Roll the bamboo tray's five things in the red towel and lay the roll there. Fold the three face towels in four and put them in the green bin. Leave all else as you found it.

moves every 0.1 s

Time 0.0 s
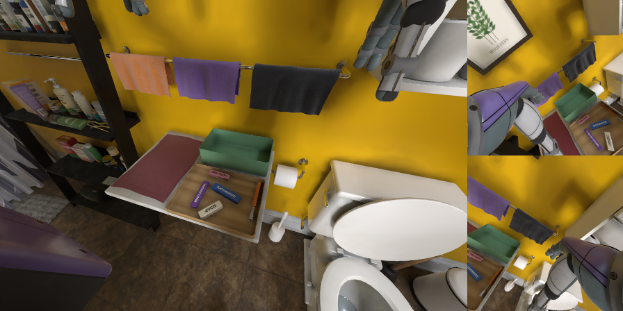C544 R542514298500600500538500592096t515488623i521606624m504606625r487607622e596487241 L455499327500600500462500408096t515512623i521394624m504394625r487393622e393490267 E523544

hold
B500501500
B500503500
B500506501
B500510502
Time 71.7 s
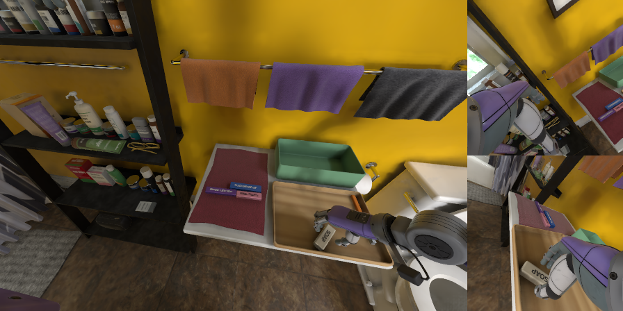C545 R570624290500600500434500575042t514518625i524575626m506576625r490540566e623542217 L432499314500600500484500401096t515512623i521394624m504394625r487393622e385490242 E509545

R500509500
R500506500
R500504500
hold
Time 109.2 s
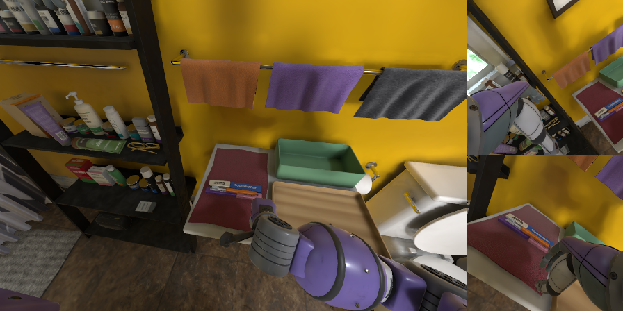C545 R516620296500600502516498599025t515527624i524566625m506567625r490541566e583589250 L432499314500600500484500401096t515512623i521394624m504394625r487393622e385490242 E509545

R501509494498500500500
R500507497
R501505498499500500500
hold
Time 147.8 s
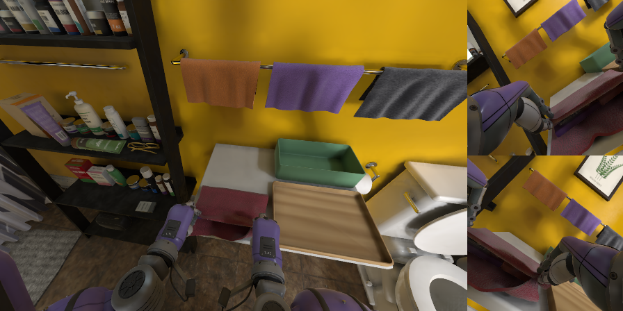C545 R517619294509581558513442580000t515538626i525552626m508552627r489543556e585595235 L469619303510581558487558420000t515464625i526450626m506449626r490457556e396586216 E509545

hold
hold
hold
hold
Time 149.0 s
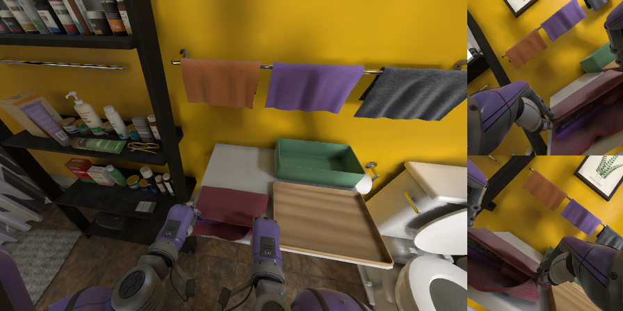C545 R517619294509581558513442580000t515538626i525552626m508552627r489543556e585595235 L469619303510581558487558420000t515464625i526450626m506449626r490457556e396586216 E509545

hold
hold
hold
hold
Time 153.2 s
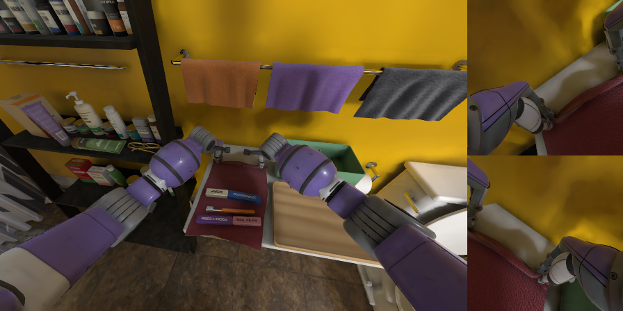C545 R531627360499600501516500599000t515537626i525552626m508551627r489543556e568574271 L483628369500600500483500401000t515465625i525450626m506450625r490457556e436583283 E509545

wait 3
Rm497488494 L499502501
R502504501t501515494i498497498m498496496r501499502 Lt501486495i498503499m500500498r500501502
R503504502t501497498i500510501m499511499r501499505 L500502502t500503498i500489501m501487500r500502506
R503503502t501484498i500518500m499519499r501498509 L500502503t500514499i499480501m501479501r500501507
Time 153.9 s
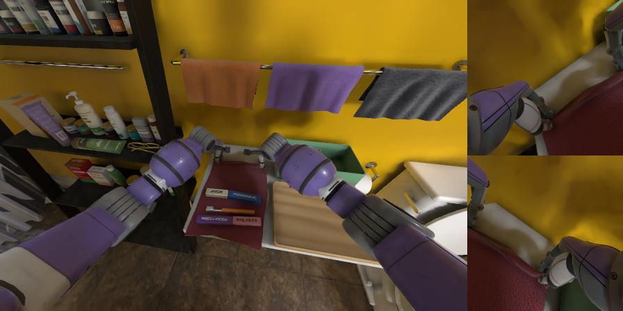C545 R532628361500600500517500599006t515537625i524558627m507558626r490542559e568574272 L483628370500600500483500401006t515465624i525445626m506442624r490459560e437583283 E509545

R502503502t500481499i500519499m499517499r500498508 L500502504t500517500i499478499m500481501r500501506
R500501503t500483499i499514498m499513499 L501501503t500516500m500488500r500501505
R500500503t500494500i499506499m500505500 L501500503t500506500m500496500
R500500503 L501500503t500501500i500499500m500499500
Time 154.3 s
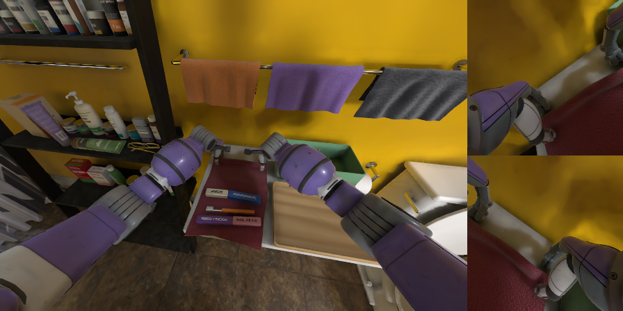C545 R531629365500600500516500599040t515519624i524574625m506573625r490540566e566574276 L482629374500600500484500401040t515481624i524426625m506427625r490460566e437583287 E509545

R500500503i500499500 L501500503t500498500
R500500503 L501500503
R501500503 L500500503
R501500503 L500500503
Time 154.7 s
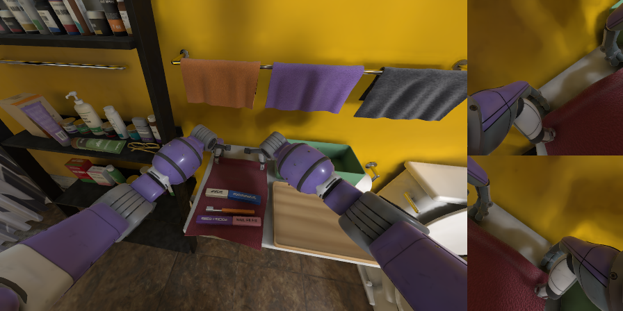C545 R531629367500600500516500599039t515520624i524573625m506573626r490540566e565574277 L482629376500600500484500401038t515480624i524427625m506427625r490460566e438582288 E509545

R501500503 L500500503
R500500502
hold
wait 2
R500498500t500505500i500496500m500494500 L500498500t500496500i500505500m500505500
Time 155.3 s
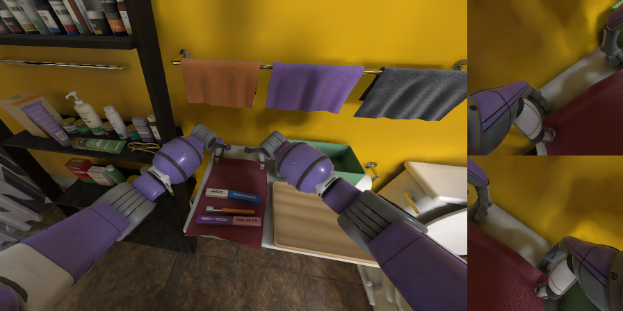C545 R531629367500600500516500599039t515520624i524573625m506573626r490540566e565573277 L482629376500600500484500401038t515480624i524427625m506427625r490460566e438582288 E509545

R500495500 L500495500
R499489498t500505500i500496500m500495500 L499490498t500496500i500505500m500505500e493497501
R498485494501500500500t500501500i500501500m500499499 L498485494501500499500t500499500i500501500m500501500
R497482487503500499500t500505499i500498500m500497499r500500499 L497481487503500499500t500496499i499503499m500502499r500500499
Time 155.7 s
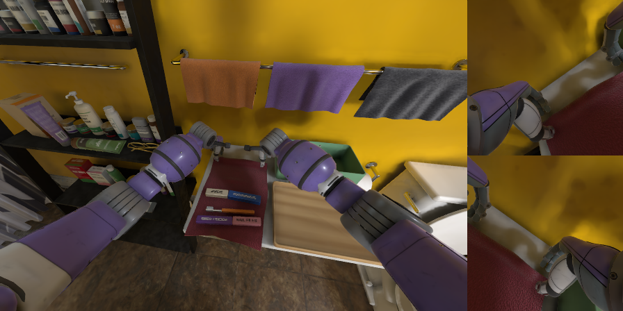C545 R530625366500600501516499599029t515525624i524569625m506567625r490540566e567573277 L482625375500600501484501401028t515476624i524432626m506432625r490460566e436581288 E509545

R496480480504500499500t500501500i500499500m500499500r500500501 L495479479504500499500t500499500i500501500m500501500r500500499
R495479472506500499500t500503500m500499500r500501500 L494480470506500499500t500498500i500502500m500502500
R493480464508500499500t500509498i499496499m500496499r500501498e524508482 L492480463507500499500t501492499i500504499m500504499r500500498
R491484459508500499500t500501500i500500501m500499500r500501500 L491484458508500499500t500499500i500499500m500500501r500500501
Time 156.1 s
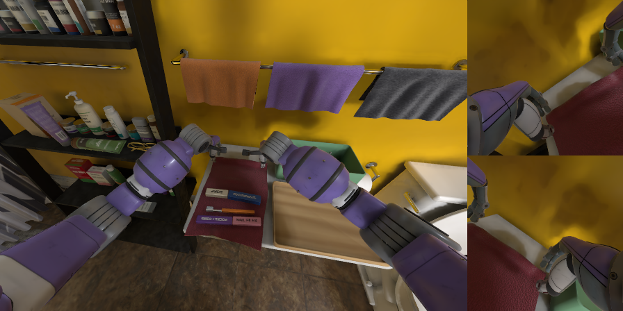C545 R528616356501599510516490598022t516529624i523567625m506565625r490541565e576576271 L479616364501600510484510402022t515472624i524435625m506434625r490460565e425585280 E509545

R491488456508500498500t499497501i500499501m500502501r500500501 L491487455508500499500i500498500m500499500
R491494455507500498500m500503501 L492493454508500498500
R491497454507500499500e513513478 L492496453508500498500m500499500
R491500453507500499500e511513478 L492501452507500499500e473504463
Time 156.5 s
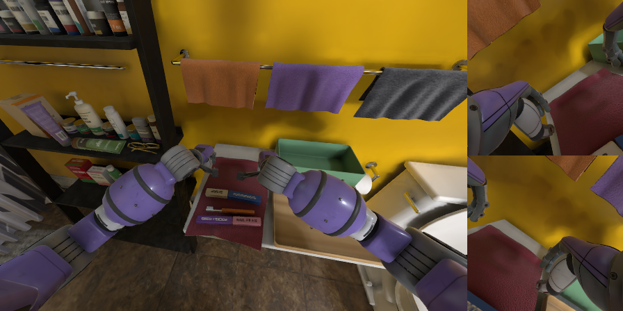C545 R525613337503598522516478596025t515527625i523566626m506567625r490541566e582582261 L476612345504597522484523404024t515473624i524433625m506433625r490460566e412590265 E509545

R491502452507500499500e508513478 L493502452506500499500e475502463
R490504451506500499500e505514477 L494504452506500499500e477501460
R491504452506500498500e502514478 L493504452507500499500e480499459
R491504453506500498500e500514478 L493503453507500499500e481497458
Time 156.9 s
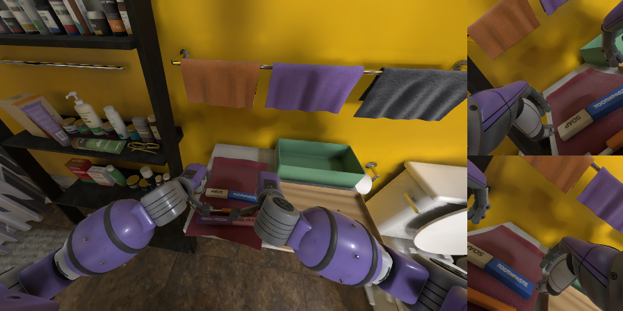C545 R522612314505595532516468593025t515527625i523566626m506567625r490541566e586586247 L474613322506595532484533407024t515473624i524433625m506433625r490460566e403589246 E509545

R491504454506500499500e499514478 L493503454506500499500e483495459
R492504459506500499500e498512480 L494503459505500499500e485493462
R494503467505500499500e497510484 L496503467505500500500e489493469
R496503477503500499500e497507489 L497503478504500500500
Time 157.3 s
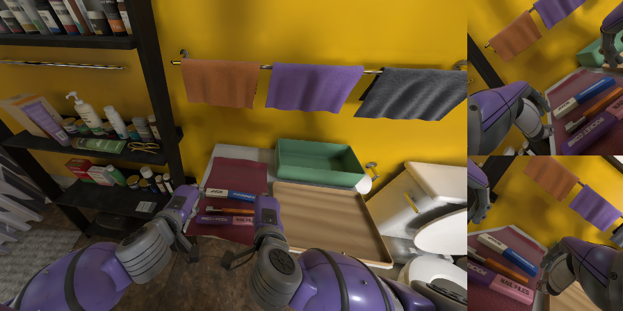C545 R519613297506591540515459590025t515527625i523566626m506567625r490541566e585591239 L471613305507591540485541410024t515473624i524433625m506433625r490460566e396587230 E509545

R497502486502500499500e497504494 L498503487
R498501493 L499503494
hold
hold
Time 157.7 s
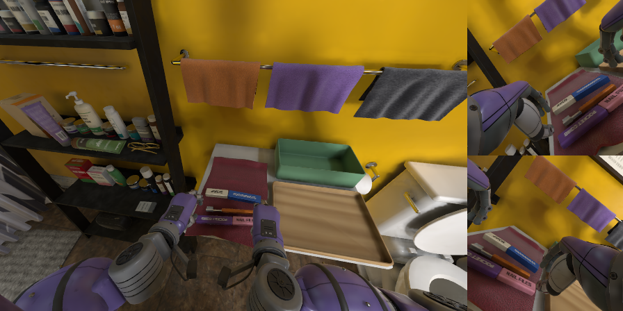C545 R517614297507591542514458589025t515527625i523566626m506567625r490541566e584593242 L470615305507591542485542411024t515473624i524433625m506433625r490460566e395586229 E509545

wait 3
R500500501t500496500i500504500m500504500 Lt500507500i500494500m500494500
R500500502t500491500i500510500m500510500 L501500501500500499500t500512500i500488500m500488500
R499500503499500501500t500486500i500515500m500514500 L502499501t500517500i500484500m500484500
R498500504499500502500t500483500i500517500m500517500 L503499502499500499500t500518500i500483500m500483500
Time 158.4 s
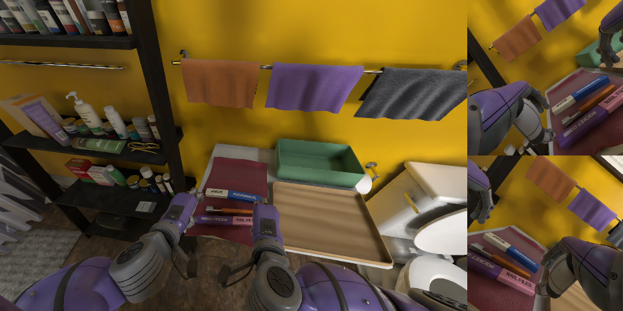C545 R517614298506591541514458590043t515518625i523576626m506576626r490541566e584593242 L470615305508591542486542410047t515484624i524422625m506422625r490460566e395586229 E509545

R498500506499499502500t500482500i500517500m500517500 L504499503498501499500t500518500i500483500m500483500
R498501507499499503500t500482500i500517500m500517500 L505499504498501498500t500515501i500483500m500483500
R498501508499499503500t501483499i500516499m500517500 L505500504498501498500t500516499i500484499m500483500
R498500507499499503500t501487498i500512498m500514500 L505500504498501498500t500511499
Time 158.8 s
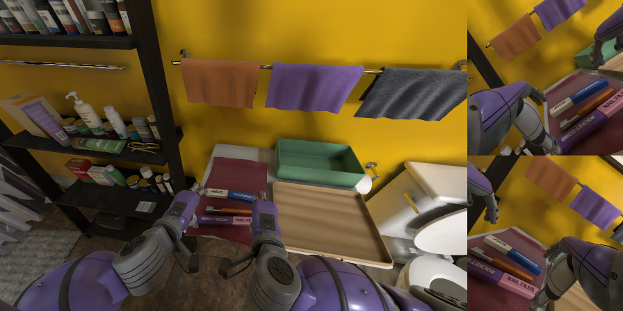C545 R516615300502592540515460590089t515495625i524599626m507598626r490541566e584593243 L472615307510592539486540409092t515506625i524399625m507399626r490460566e396587232 E509545

R498500508499499502500i500507498 L505500504498501498500
R498500508499499502500t500497499i500503499 L505500505498501498500
R498500508499499503500 L505500505498501497500
R498500507499499503500 L505500505498501497500t500501500
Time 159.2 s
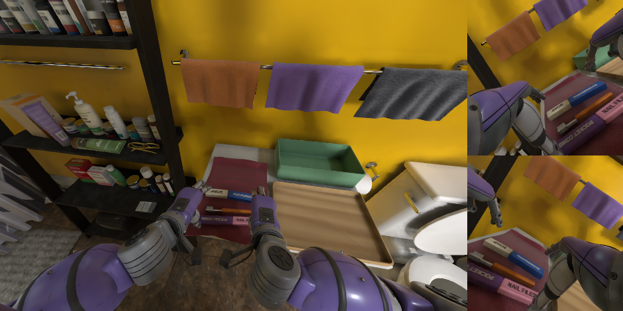C545 R515615304498592539515462591096t515488623i524606624m507606626r490541566e585592244 L475615308514592536485538409096t515512623i524394624m507394626r490460566e397588234 E509545

R498500507499499503500 L505500504498501498500
R497500508498499503500 L505500504498501498500
R498500508499499503500 L505501504498501498500
R497501507499499502500 L505501505498501498500
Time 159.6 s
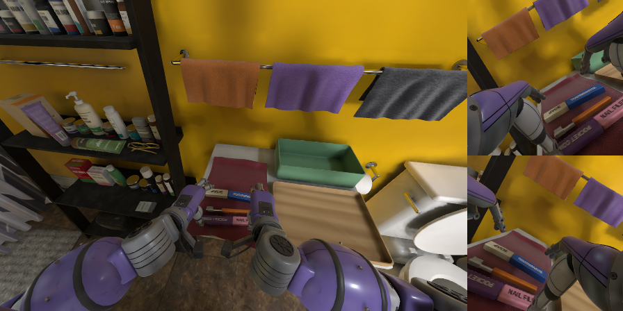C545 R513615307494593537515465592096t515488623i524606624m507607626r490541566e585591245 L477615310517593533485535408096t515513623i524394624m507394626r490460566e398589236 E509545

R497502505499499502500 L505502504498501498500
R497503505498499502500e501497504 L504503502498501498500
R498504504498499502500e501497504 L504504501498501499500
R498505503 L503505502498501499500
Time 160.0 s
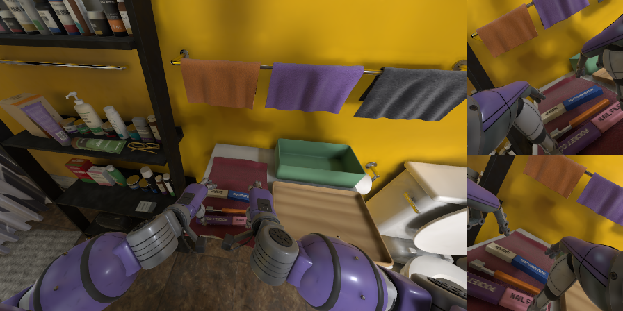C545 R513616305491593534516467593096t515488623i524606624m507607626r490541566e585590242 L480615307520593530484533407096t515512623i524394624m507394626r490460566e400589235 E509545

R498506502498500501500 L503506501498500499500
R497506501498500502500 L503506501498500499500
R497506501498500502500 L503506500498500500500
R497506502 L503506501498500500500
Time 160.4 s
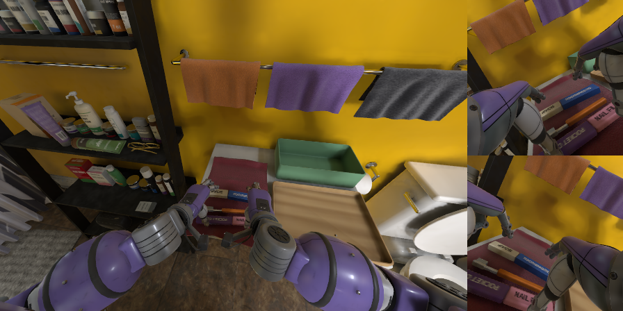C545 R511619309489594532516470594096t515488623i524606624m507607626r490541566e584591246 L480619311520594527485530406096t515512623i524394624m507394626r490460566e400591239 E509545

R498506502498499501500 L503506501498500499500
R498506501 L502506501498501499500
R499506501499500501500 L502506500
R498507501 L501506500499500500500
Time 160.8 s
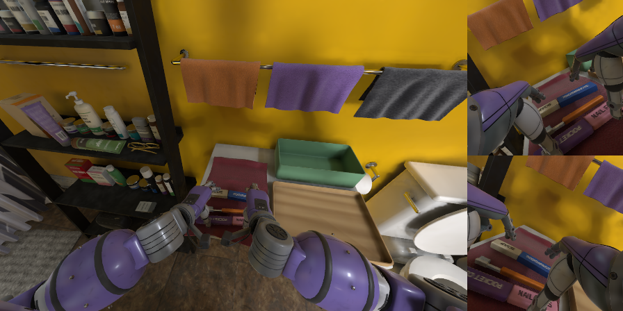C545 R510621310488595530515472595096t515488623i524606624m507607626r490541566e584591246 L481621312521595524484528405096t515512623i524394624m507394626r490460566e401591239 E509545

R499507501 L501506500
R500507500 L501506501
R500505500 L500506501
R500505500 L500505500
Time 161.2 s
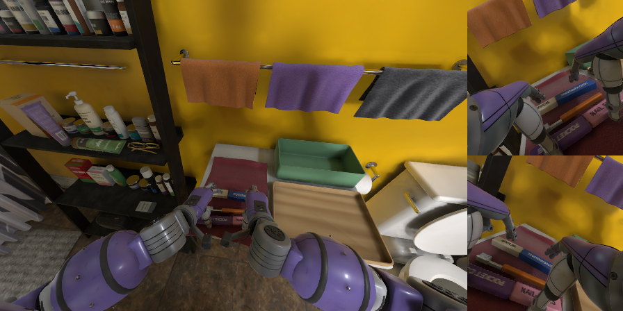C545 R510624310487595530515472595096t515488623i524606624m507607626r490541566e583592245 L482624312521595524485527405096t515512623i524394624m507394626r490460566e402592239 E509545

hold
R500502500 L501502500
hold
hold
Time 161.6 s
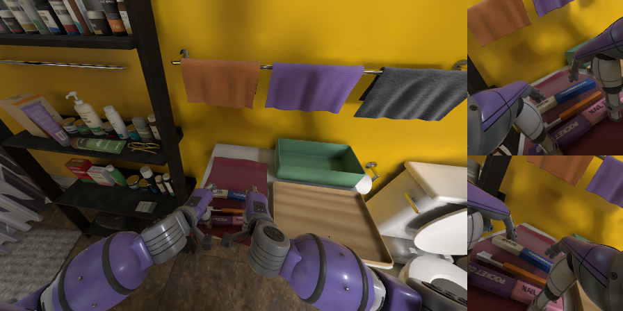C545 R510625310487595530516472595096t515488623i524606624m507607626r490541566e583592245 L482625312521595524485527405096t515512623i524394624m507394626r490460566e402592238 E509545

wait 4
R500500501
L500500502
R500500503 L500500504
R501500504 L501500505
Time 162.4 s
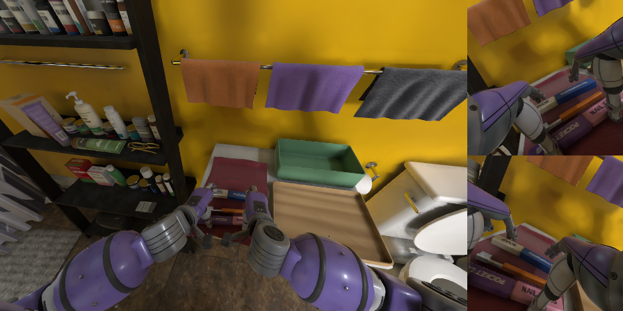C545 R510625311487595530516472595096t515488623i524606624m507607626r490541566e583592245 L482625313521595524485527405096t515513623i524394624m507394626r490460566e403592239 E509545

R501500505 L501500506
R501500505e501496505 L501500507
R501500506 L501500508
R501500506 L502500509
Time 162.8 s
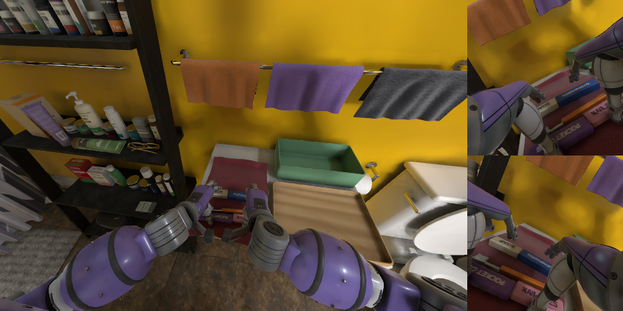C545 R511624309488595530516472595096t515488623i524606624m507607626r490541566e584591243 L483624312522595524484527405096t515513623i524394624m507394626r490460566e404592238 E509545

R501500506 L502500508e501499509
R501500506 L501500508e500499508
R501500506 L500500508
R501500506 L501500508
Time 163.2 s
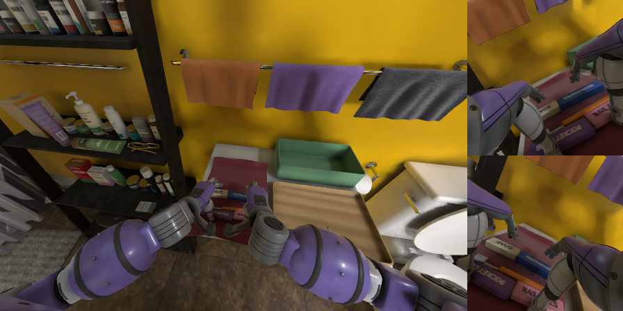C545 R511625315487595530516472595096t515488623i524606624m507607626r490541566e583591248 L483625319521595524485527405096t515513623i524394624m507394626r490460566e404593244 E509545

R501500506 L502499508
R501500506499500500500 L502500508
R501501506498500501500 L501501508498500500500
R501501506497500501500 L501501508497500500500
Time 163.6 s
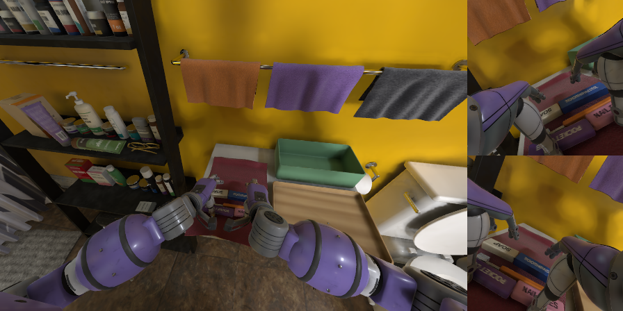C545 R512624314487595529516473595096t515488623i524606624m507607626r490541566e583590245 L484624318521595523484527405096t515513623i524394624m507394626r490460566e406593243 E509545

R501502506495500501500 L501502507495500501500
R500503506494500501500 L501503505494500501500
R500503505494500501500 L501503505494500501500
R501503504494500501500 L501503505493500501500
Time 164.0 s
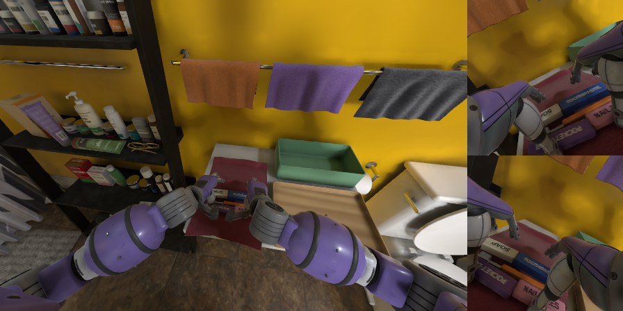C545 R511626320486597521516481597096t515488623i524606624m507607626r490541566e582589252 L484626324520597515484519403096t515513623i524394624m507394626r490460566e407593251 E509545

R501503503493500501500 L500503504493500501500
R501503503493500501500 L500503503493500501500
R501503503493500501500 L500503502493500501500
R500503502493500501500 L501503502493500501500
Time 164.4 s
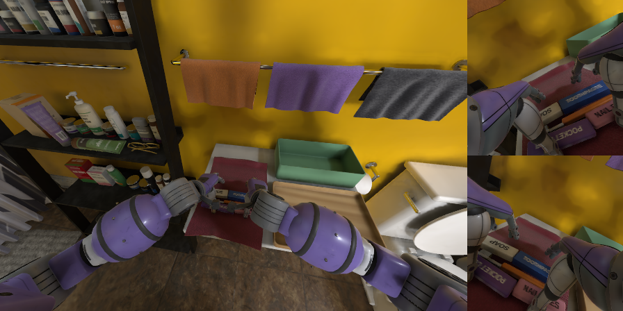C545 R513627317484598511517492598096t515488623i524606624m507607626r490541566e582587249 L485627322519598505483508402096t515513623i524394624m507394626r490460566e410592253 E509545

R500502502494500501500 L501502502494500501500
R500502501495500501500 L500502501495500501500
R500501501e501496505 L500502501497500501500
R500501501498500500500
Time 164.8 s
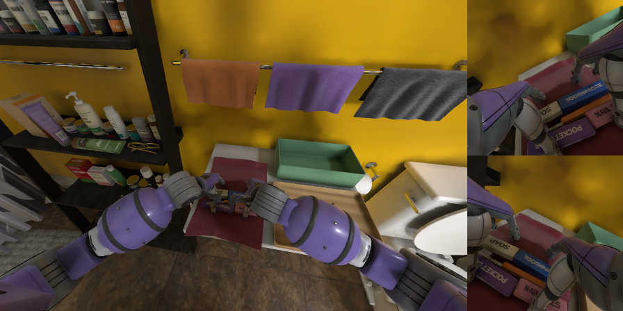C545 R511629321483598504516499599096t515488623i524606624m507607626r490541566e581587256 L484629326517598498484501401096t515513623i524394624m507394626r490460566e411592259 E509545

L500500500499500500500
hold
hold
hold
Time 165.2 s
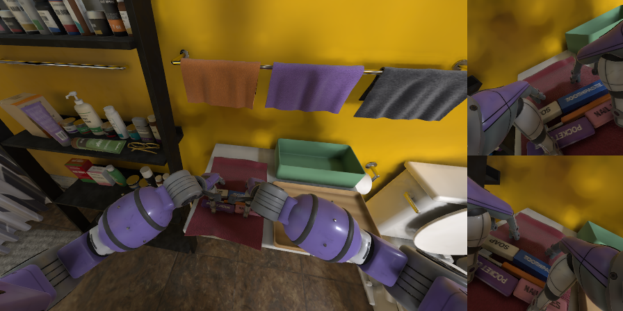C545 R512629321483598503516500599096t515488623i524606624m507607626r490541566e581587256 L484628326517598497484500401096t515513623i524394624m507394626r490460566e411592259 E509545

hold
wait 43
Rt500506501i500495501m500498499 Lt500498501i500504501m500502500
Rt500512501i500490501m500493499 Lt500493502i500510501m500507500
Rt500516501i500486501m500488500 L500501500t500489502i500514501m500512500
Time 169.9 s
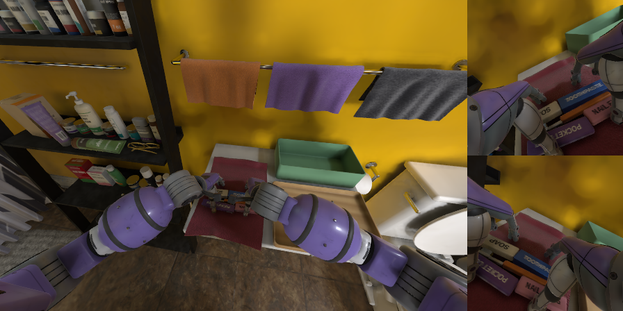C545 R512629321483598503516500599089t515496624i524598625m507602625r490541566e581587256 L484628326517598497484500401093t515509624i524402626m506399626r490460566e411592259 E509545

Rt500513500i500488500m500487500 Lt500488501i500512500m500511500
Rt500498500i500490500m500487500 Lt500495501i500510500m500511500
Rt500494500i500496500m500495500 Lt500505500i500504500m500510500
Ri500497500m500495500 Li500503500m500505500
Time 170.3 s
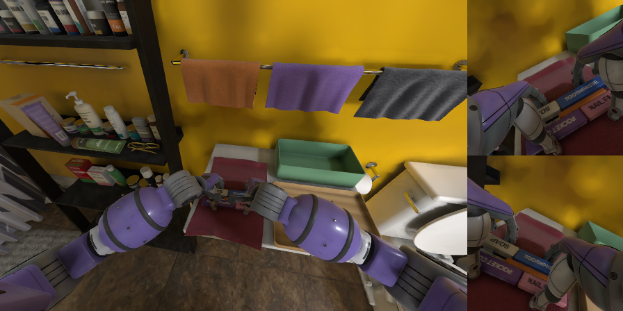C545 R512629321483598503516500599075t515498624i523587625m506589625r490541566e581587256 L484629326517598497484500401076t515505625i524414626m506413626r490460566e411592259 E509545

Rt500510500i500499500m499500500 Lt500501500i500499500m500499500
Rt500502500m500499500 Lt500493501i500502500m500500499r500500499
Rt500505500m500498500 Lt500497500i500501500m500502500r500500499
Rt500502500m501500500 Lt500494499r499500500
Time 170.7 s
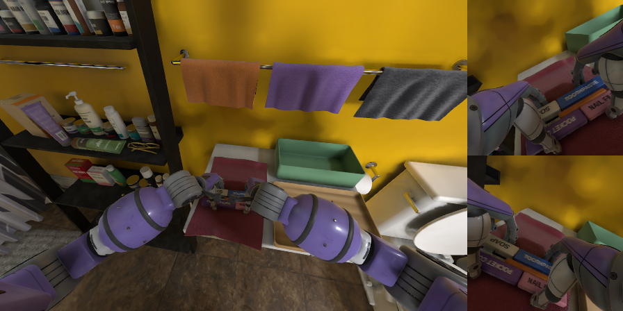C545 R512629321483598503516500599068t515503624i523586625m506587625r490541566e581587256 L484629326517598497484500401072t515501625i524415626m506414625r490460566e411592259 E509545

Rt500506500i500498500m500498500r500500499 Lt500493499r500500501
Rt500510500i500495500m500496500r500500497 Lt500491499
Rt500512500i500494500m500494500 Lt500501501i500502500m500502500r501500500
Rt500502500i500501500m500499500r500499501 Lt500498501i500505500m500505499r500500497
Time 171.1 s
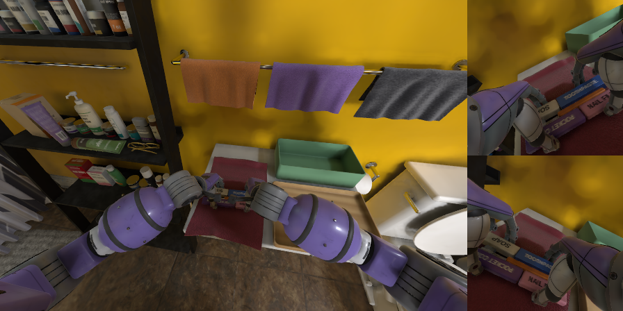C545 R512629321483598503516500599063t515507624i524584626m507585625r490541564e581587256 L484629326517598497484500401067t515498625i524415626m506415626r490460566e411592259 E509545

Lt500490500i499510499m500510498
Rm499500500r500500502 Lm500508499r500500497
Lt500489500r500500497
Rt500503500 Li500506500r500500497
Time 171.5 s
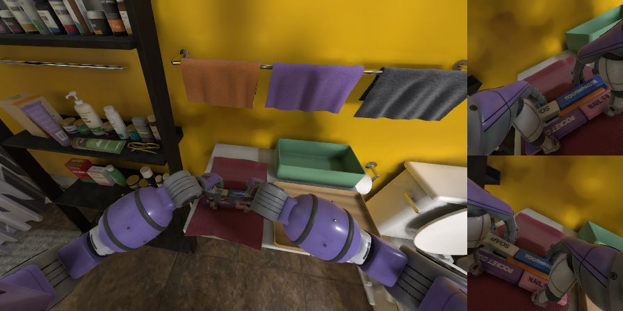C545 R511629321483598503516500599065t515506624i524586625m506586625r490540566e581587256 L484629326517598497484500401064t515498625i523419625m506418625r490460562e411592259 E509545

Rm500499500 Lt500488500i500506500m500507499r500500497
R501501500t500504500 L500500500r500500497
Lr500499497
L500501500t499494500i500496500m500496500r500500502
